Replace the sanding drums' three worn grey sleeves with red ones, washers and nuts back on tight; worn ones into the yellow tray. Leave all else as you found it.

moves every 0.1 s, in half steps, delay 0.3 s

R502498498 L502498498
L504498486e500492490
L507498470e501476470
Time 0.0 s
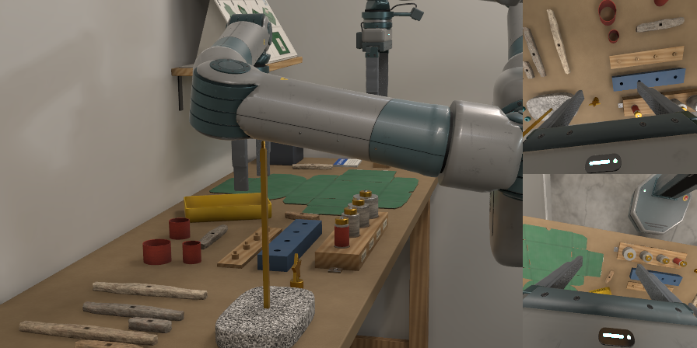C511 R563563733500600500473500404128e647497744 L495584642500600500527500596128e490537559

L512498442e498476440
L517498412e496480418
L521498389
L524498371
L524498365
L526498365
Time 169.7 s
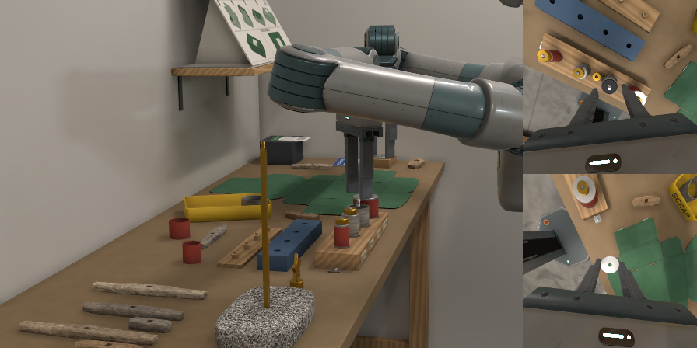C511 R567594755500600500430500572042e586546835 L548603693500600500467500594056e518534614

hold
hold
R502498498 L500500498
R502498496
hold
hold
L502498498
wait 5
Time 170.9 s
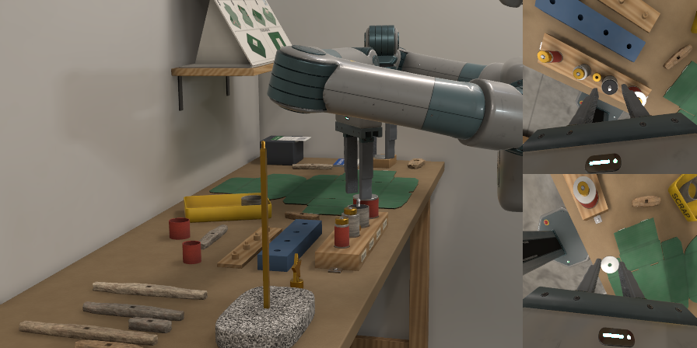C511 R567594754500600500430500572042e585546835 L548603692500600500467500594056e518534613

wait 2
L502514498
L500532498
L500552498e494532504
L502562498
L502558500
L504548500
L502530500
hold
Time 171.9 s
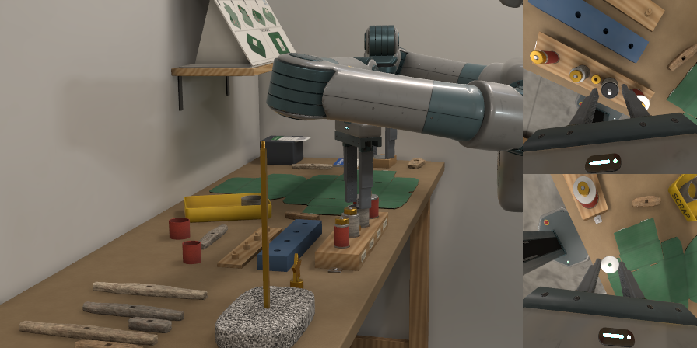C511 R567594754500600500430500572042e585546835 L548609692500600500466500594056e517538614

hold
L502500500500500500497
L502498498500500500496
hold
L502498498500500500497
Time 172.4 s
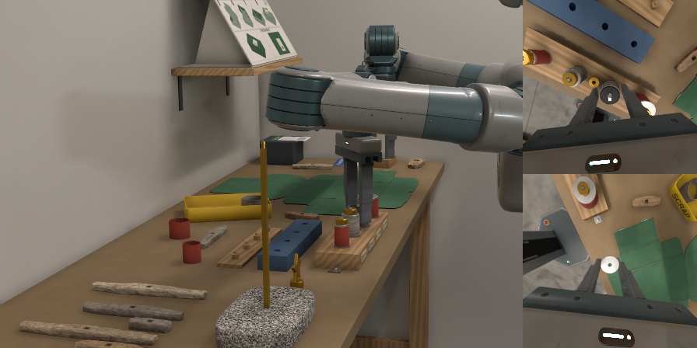C511 R567594754500600500430500572042e585546835 L548615692500600500467500594056e516542614

hold
L502498500500500500497
hold
L502498500500500500497
hold
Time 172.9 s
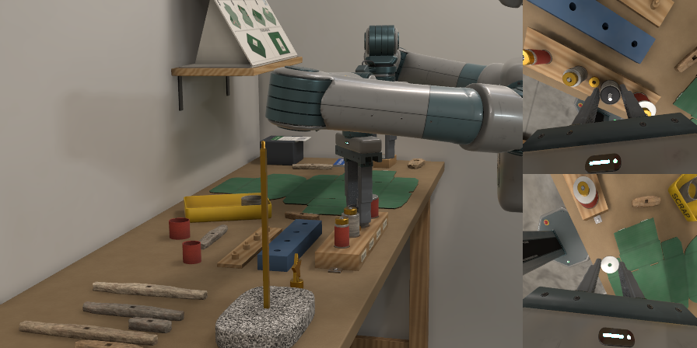C511 R567594754500600500430500572042e585546835 L548615692501600500467500594049e517543614

hold
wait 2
L500484500
L500468500
L500450500
L502444498
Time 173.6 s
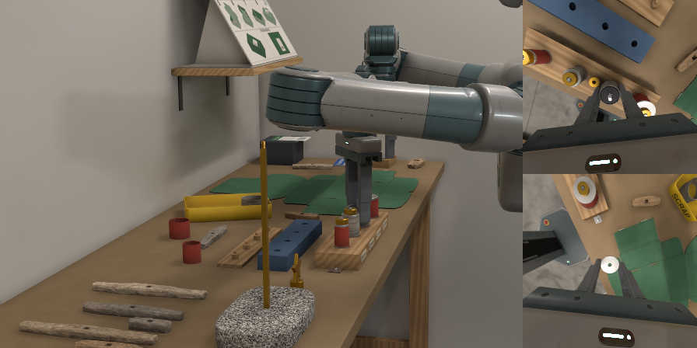C511 R567594754500600500430500572042e585546835 L548615692501600500467501594044e517542614

L502446498
L502454500
L502468500
hold
hold
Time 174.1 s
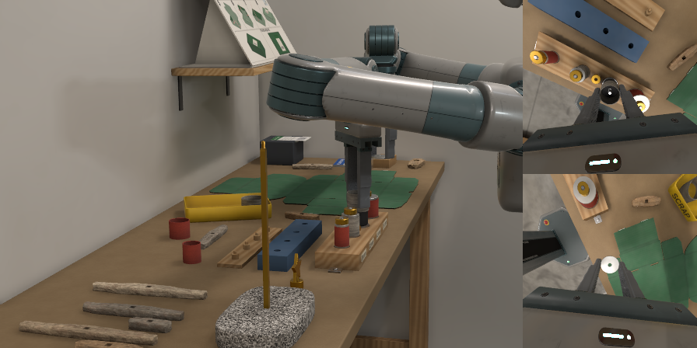C511 R567594754500600500430500572042e585546835 L548606692501600500467500594044e518537613

hold
hold
L502478498e504484496
L500456498e508470492
L488436492e515462482
L473432481
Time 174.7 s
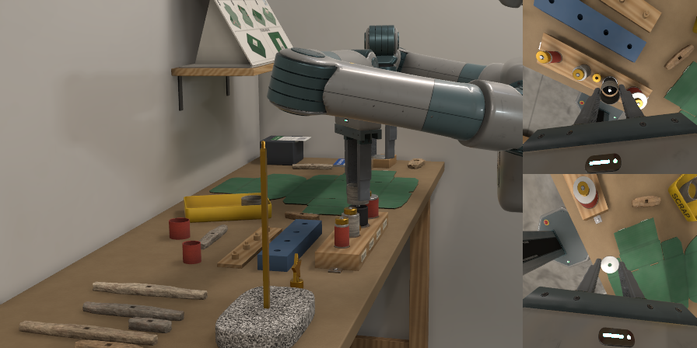C511 R567594754500600500430500572042e585546835 L548604692501600500467500594044e518536613

L443448462500502500500
L415468448500504500500
L388486443500506500500
L371496452500506502500e514534440
L366500492500506502500e498524488
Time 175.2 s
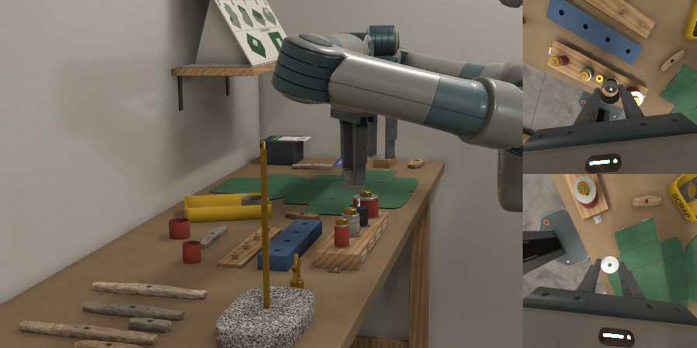C511 R567594755500600500430500572042e585546835 L544594690500600500467500594044e521530609

L371504538500506502500e481516541
L387504585e467506589
R502500502 L401506615
L414506632
L420506640500502504500
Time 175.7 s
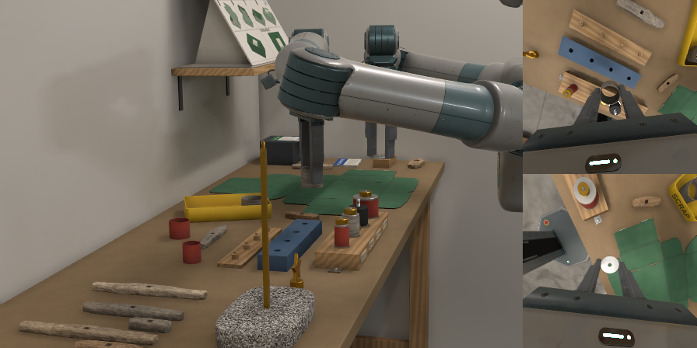C511 R567594754500600500430500572042e585546835 L519593686501600500471500596044e521535604

L424506642500504504500
L424506644
L424506644
L424508644502502502500
L424506644
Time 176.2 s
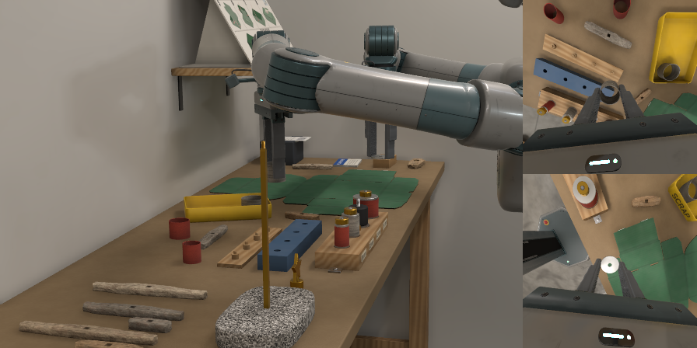C511 R567594754500600500430500572042e585546835 L504594708501600500472501596044e516536624

L424508642502502502500
L428512636
L432522628500502504500
L447542605
L464564577
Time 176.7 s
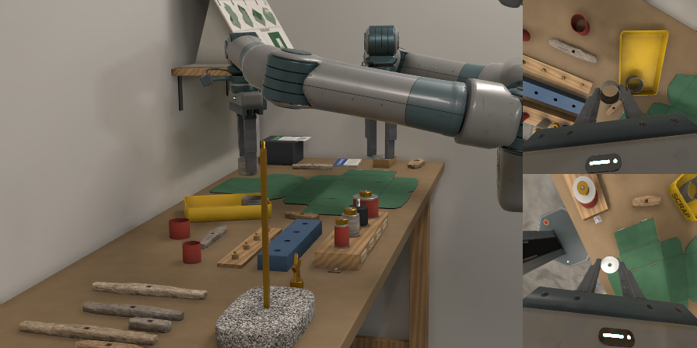C511 R567594755500600500430500572042e585546835 L487595737502600500473501596044e517538661

L479570545502502504500
L489564524
L496542508
hold
hold
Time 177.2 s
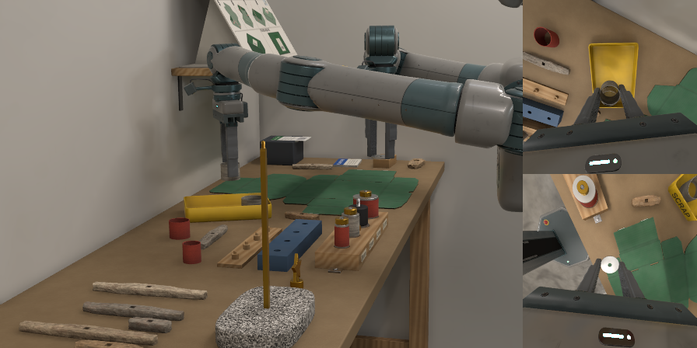C511 R567594755500600500430500572042e585546835 L478604753501600499474501597044e522543681

hold
hold
hold
hold
hold
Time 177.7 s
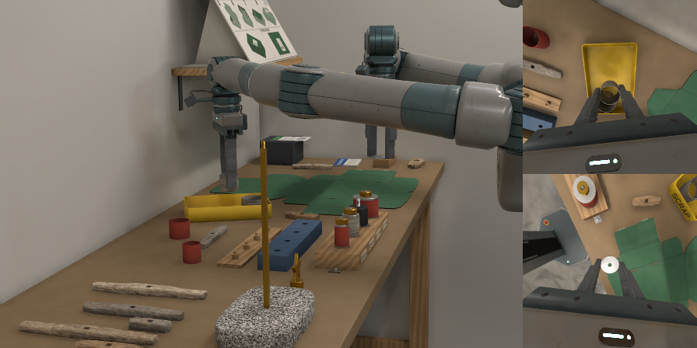C511 R567594755500600500430500572042e585546835 L478609754500600500475500597044e522546681

L504498496
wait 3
L502514496
L502534496
L502556494
L502570496
L504566496
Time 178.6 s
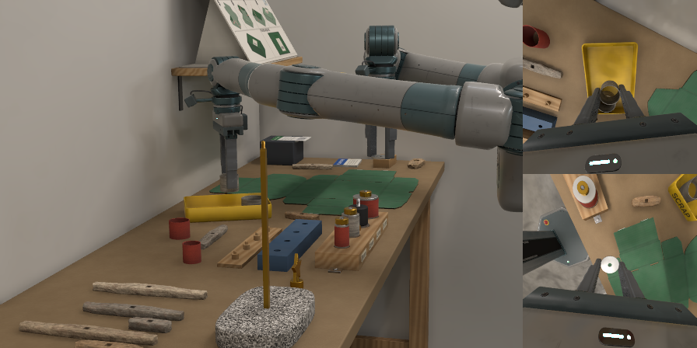C511 R567594755500600500430500572042e585546835 L478609754500600500475500597044e521546681

L502552496500500500510
L502532496
hold
hold
hold
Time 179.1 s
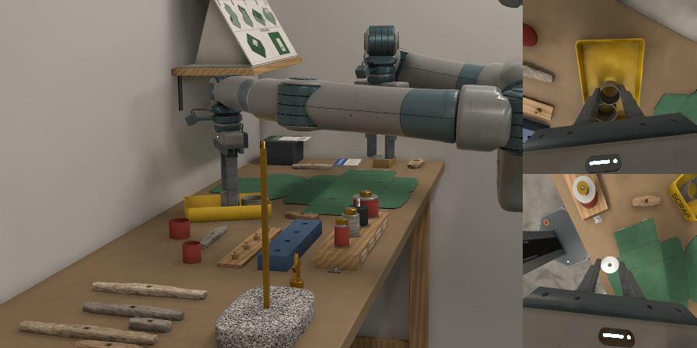C511 R567594755500600500430500572042e585546835 L478621754500600500475500597046e520553680

hold
L502478498
L502454498
L502416498
L500390494
L491380474
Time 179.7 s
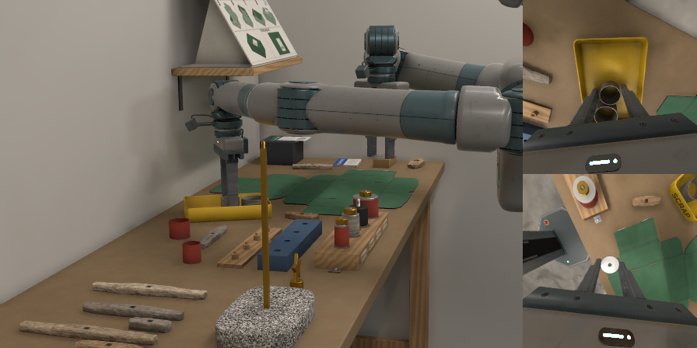C511 R567594755500600500430500572042e585546835 L478622754500600500475500597054e520553680

L477386449
L460418415
L447450388500500500503
L440478372
L434490364
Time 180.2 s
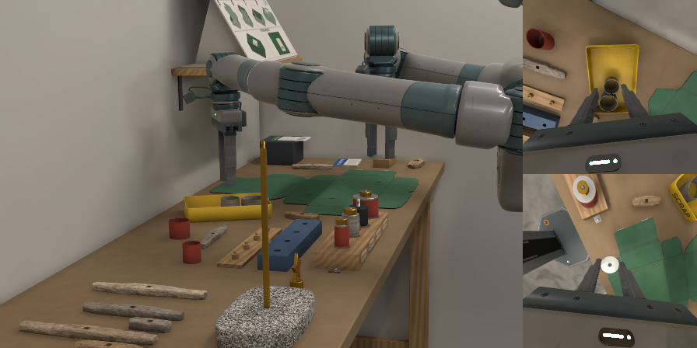C511 R567594755500600499430500572042e585546835 L476603750500600500475500597054e520542677

L432496362
L432500360
L434512364
L440528372
L453550401
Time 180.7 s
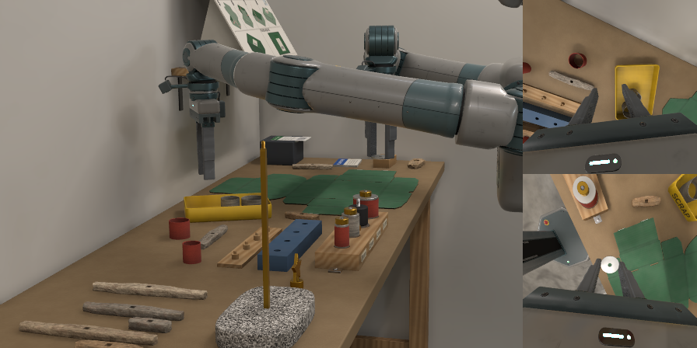C511 R567594755500600500430500572042e585546835 L464599727500600500475500597057e515541658

L470568433
L485568464e495532482
L495558482e496528494
L498536492
hold
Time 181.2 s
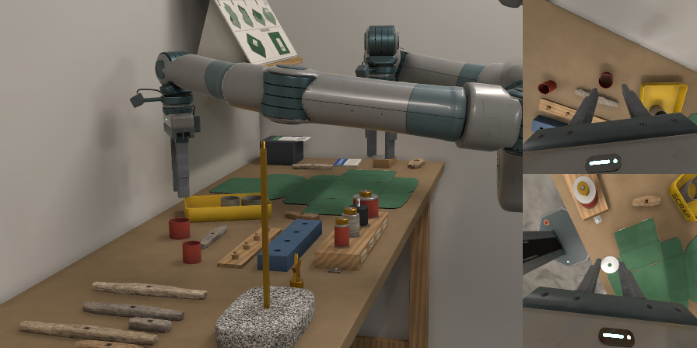C511 R567594754500600500430500572042e585546835 L454605708500600500475500597057e513545647

hold
hold
hold
hold
hold
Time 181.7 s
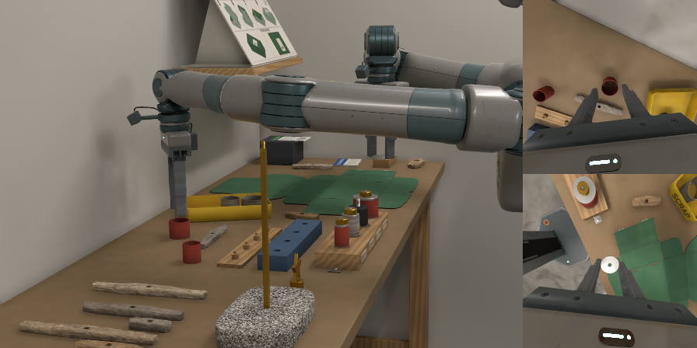C511 R567594755500600500430500572042e585546835 L453613706500600500475500597057e513548645

hold
hold
L504498500
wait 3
L502510500
L504524498
L504540498
L504548498
L502544498
L502536498
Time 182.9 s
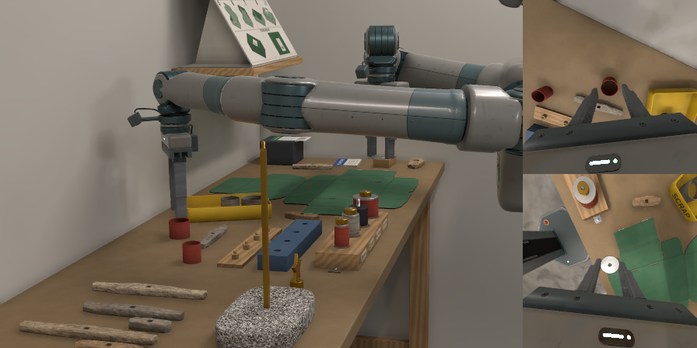C511 R567594755500600500430500572042e585546835 L453614706500600500475500597057e513549645

L502522498
hold
hold
L502498498500500500497
L502498498500500500496
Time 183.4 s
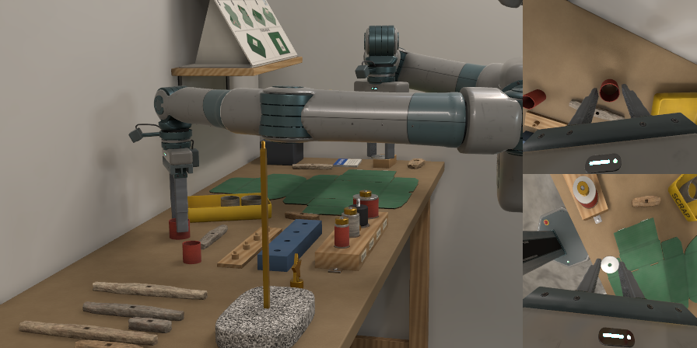C511 R567594755500600500430500572042e585546835 L453622706500600500475501597057e513553644

hold
L502498500500500500497
hold
L502498500500500500497
hold
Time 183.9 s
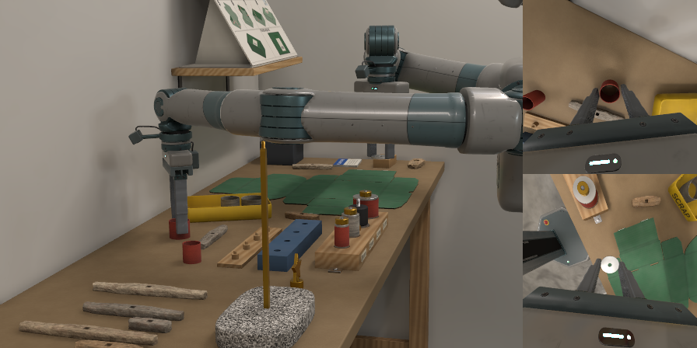C511 R567594755500600500430500572042e585546835 L453623706500600500475501597053e513553644

L502498498502500500497
hold
L502498498500500500497
hold
hold
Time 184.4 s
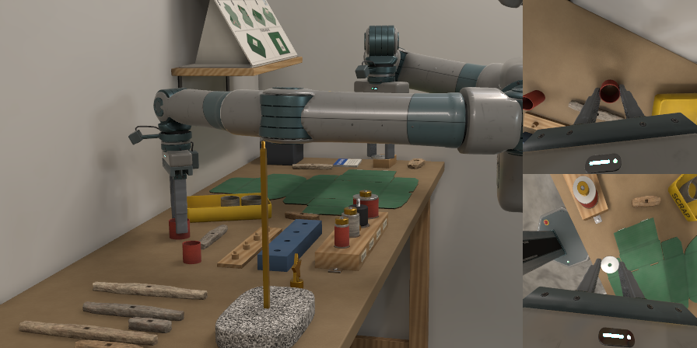C511 R567594755500600500430500572042e585546835 L453623706501600500475501597045e513553645

hold
hold
L502478498
L502454498
L502416500
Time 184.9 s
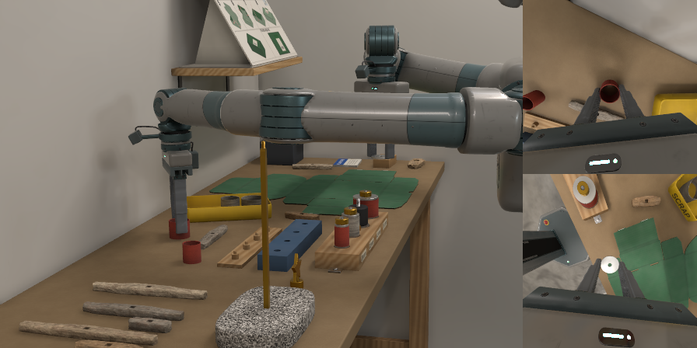C511 R567594755500600500430500572042e585546835 L453623706501600499475501597044e513553645

L508388498
L524370497
L548368493
L582392488
L613422481
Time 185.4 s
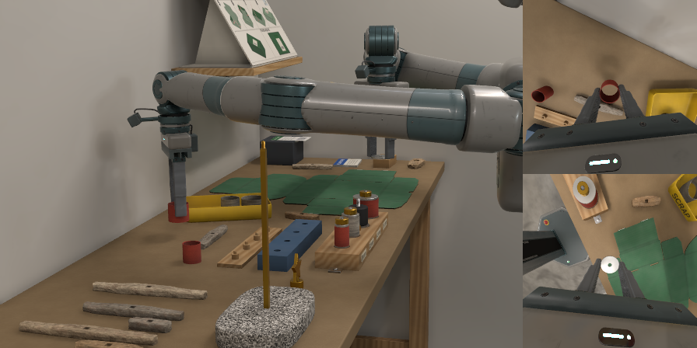C511 R567594755500600500430500572042e585546835 L454608706500600500475500597044e513546645

L637454478500500500500
L651476476
L657488477e513488412
L659494477e514488422
L659496477
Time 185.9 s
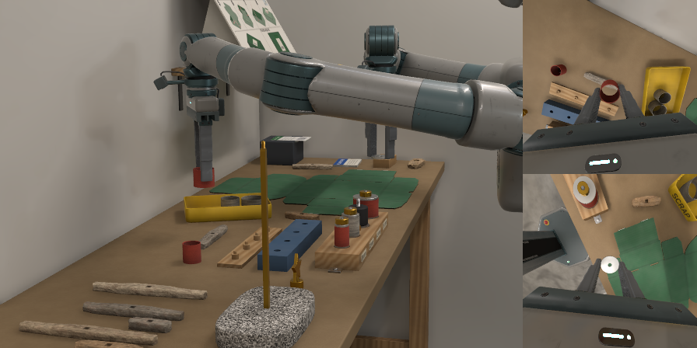C511 R567594754500600500430500572042e585546835 L470594703499600500475500597044e514538633

L661498477
L661496479
L659498477
L659498477e511486468
L659498477e511480476
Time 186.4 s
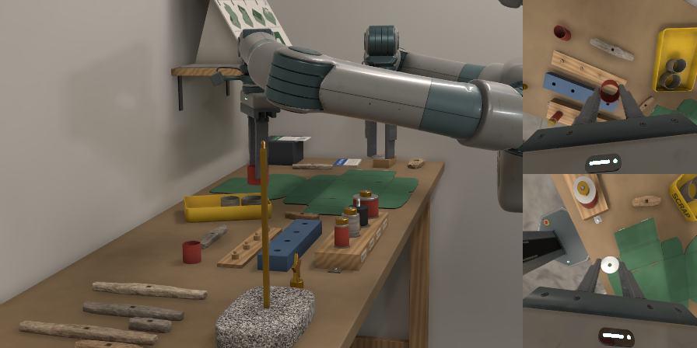C511 R567594754500600500430500572042e585546835 L499593699499600500475500597044e517535618

L659496479
L655498478
L643504480
L625514482
L590532487e496504510
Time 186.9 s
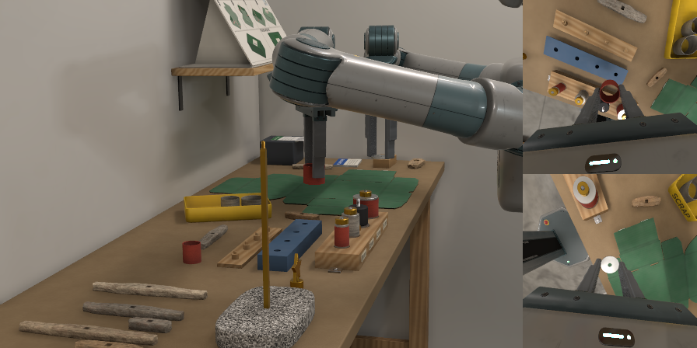C511 R567594754500600500430500572042e585546835 L529592695499600500475500597044e520531611

L558548492e492518510
L530554497
L514550498
L508534500
L504518500
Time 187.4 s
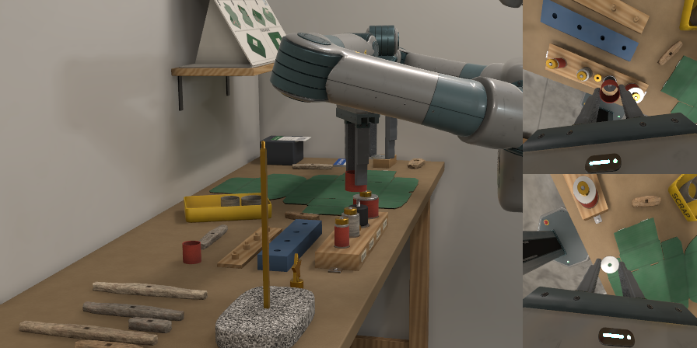C511 R567594754500600500430500572042e585546835 L548598692499600500475500597044e519531613

hold
hold
hold
hold
hold
L500500500
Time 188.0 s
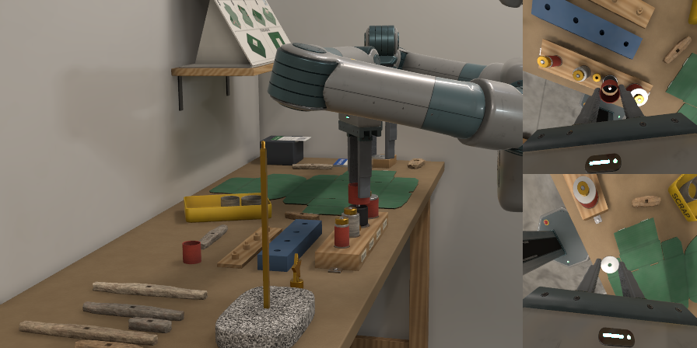C511 R567594754500600500430500572042e585546835 L549602692500600500475500597044e518534614

hold
hold
hold
L502498498
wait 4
L502500498508500502500
L502502496516500504500
L502506494520500505500
L504506494520500505500
L502508496
L502508500508500502500
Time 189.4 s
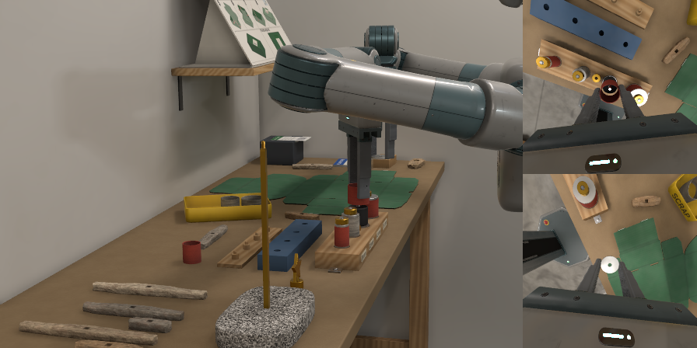C511 R567594755500600500430500572042e585546835 L548603692499600504475496597044e519535609

L500506502502500500500
L502506504496500500500
L502504504492500498500
L502504502486500498500
L502504502484500496500
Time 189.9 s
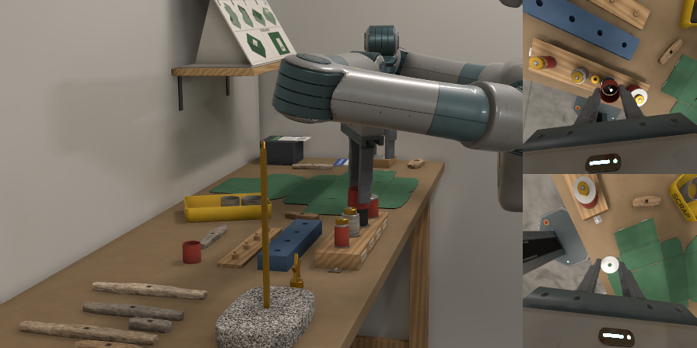C511 R567594754500600500430500572042e585546835 L548604692497599511475489596044e520538606

L502506502482500495500
hold
hold
hold
hold
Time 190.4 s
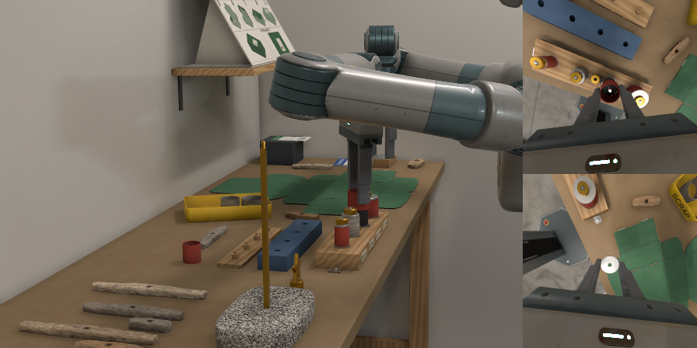C511 R567594754500600500430500572042e585546835 L548605692499600503475497597044e518537611

L502510498
L502522498e498512500
L502534498
L502538498
L502536500
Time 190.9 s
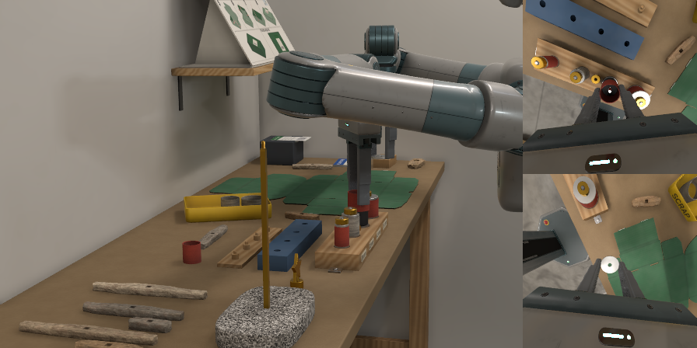C511 R567594754500600500430500572042e585546835 L548607692500600500475500597044e518537614

L502530500500500500511
hold
hold
hold
hold
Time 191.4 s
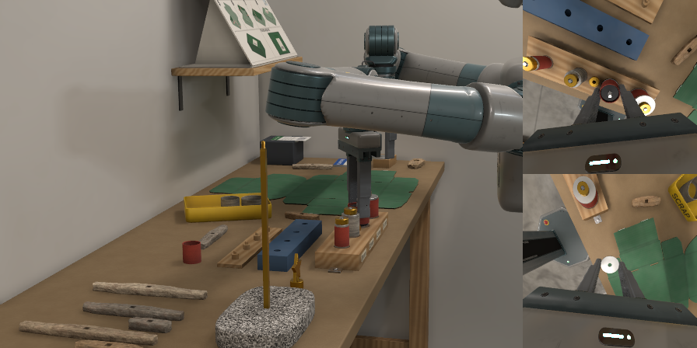C511 R567594754500600500430500572042e585546835 L548613692500600500475500597055e517541614

hold
L502480498
L502458498
L500426498
R502498496 L500406492e516440484
R497498482500498500500 L493404472
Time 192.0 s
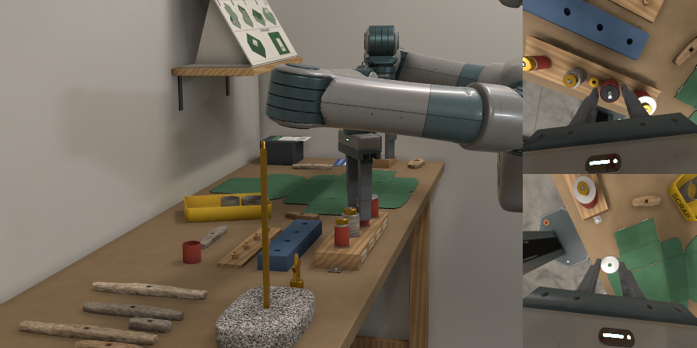C511 R567594754500600500430500572042e585546835 L548613692500600500475500597055e517541614

R491500460500496500500e467490467 L486418442
R480500427502492500500 L475444407
R471502399502488500500 L465468383
R464502375500486500500 L462484365e564526350
R462502363500484500500 L460494359e574534348
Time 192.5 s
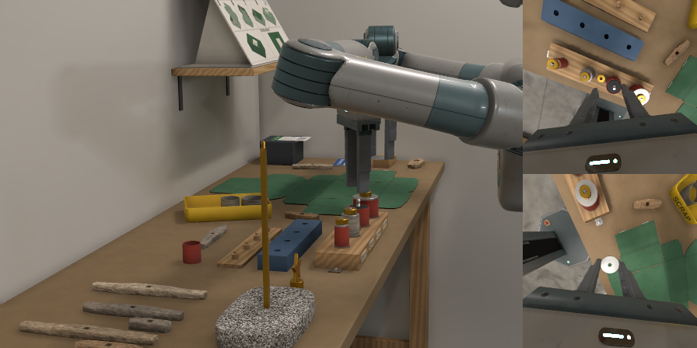C511 R566594752500600500429500571042e583546833 L547597688500600500475500597055e520532609

R460502359498484500500 L460496357e584538350
R460502357498484502500 L460496357e590544361
R460504357498484502500 L460496357e596544371
R460504357498484502500 L460496357e602542379
R462504361500484502500 L460496357
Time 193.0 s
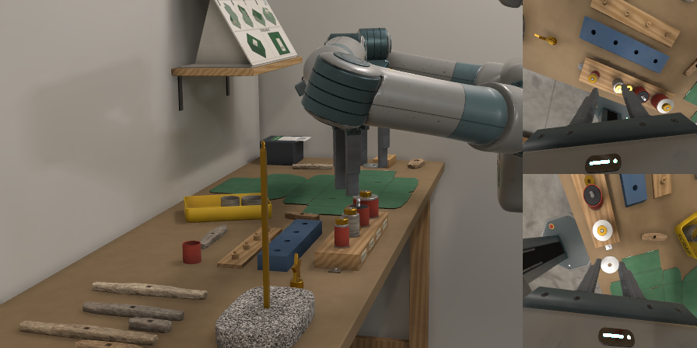C511 R558595725501600500422500563042e563543808 L538595660500600501475499597055e536538576

R464506369500484502500 L460496359
R469516389498486502500 L460496359
R477528413498490502500 L462496365
R486538444 L466496377
R493538470 L471496393
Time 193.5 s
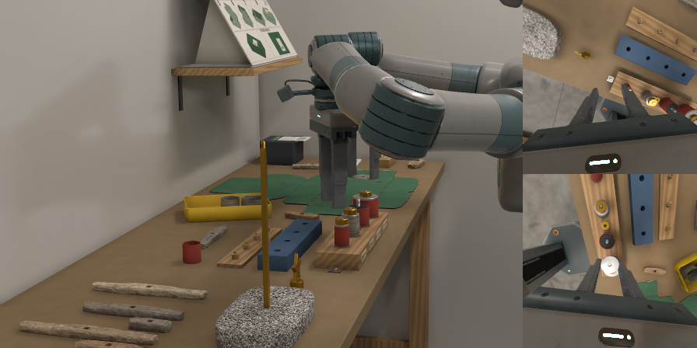C511 R550596699500600501416500555042e553543782 L530594633501600501475499597055e555546554

R498526488 L478496417
R500514498500498500500 L486498440
L491498464
hold
hold
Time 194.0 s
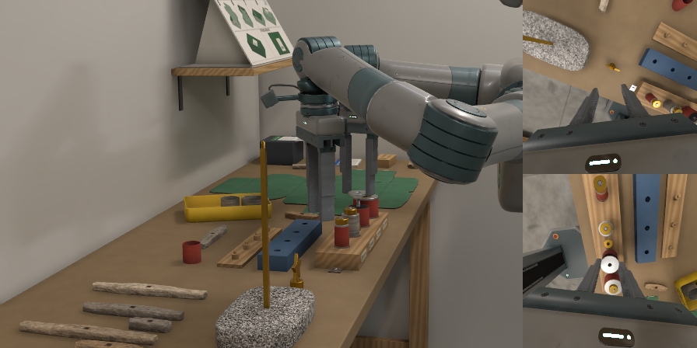C511 R548602692500600500415500553042e551546776 L524594614501600501475500597055e567551546

hold
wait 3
L502496504
R504498504
hold
L504496504
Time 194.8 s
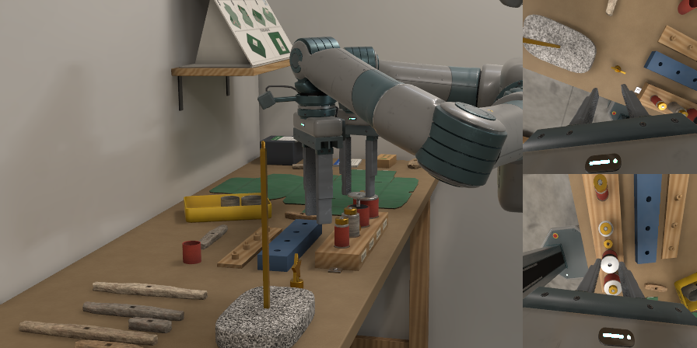C511 R548603692500600500415500552042e550547776 L523594610500600500475500597055e570552544

hold
hold
hold
R502504500
R502508500
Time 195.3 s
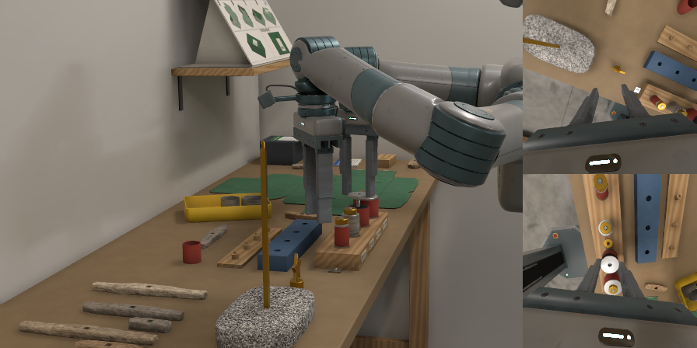C511 R548603692500600500415500552042e550547776 L523594611500600500475500597055e569552545

R502512500
R502512500
hold
hold
hold
hold
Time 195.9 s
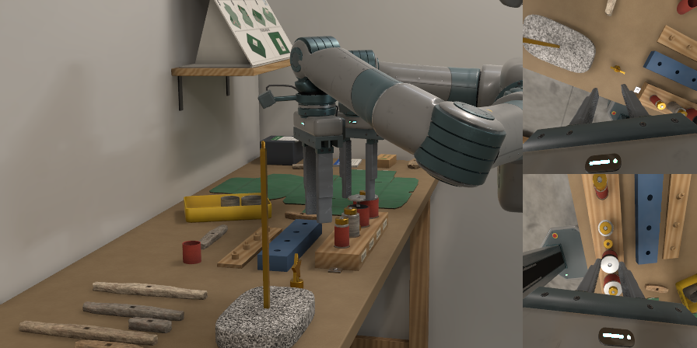C511 R548604692500600500415500552042e550548776 L523594611500600500475500597055e569552545

R502506502
R502512502
R502516502
R502516502500500500510
hold
R502506500
